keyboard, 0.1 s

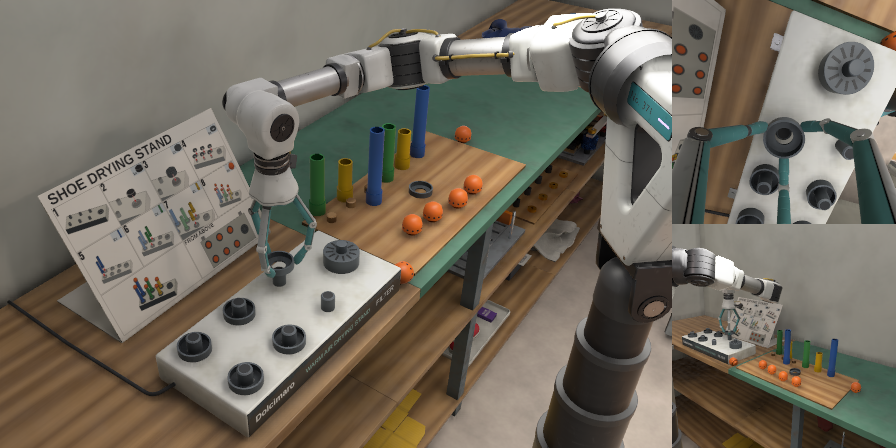R -100 809 1004, 1 100 0, 67 -1 -74, 52, tips 0 -32 199, 28 17 199, -29 17 199. Base. Camera 1742, 1 58 81, 100 -1 0

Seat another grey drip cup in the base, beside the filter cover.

> x15
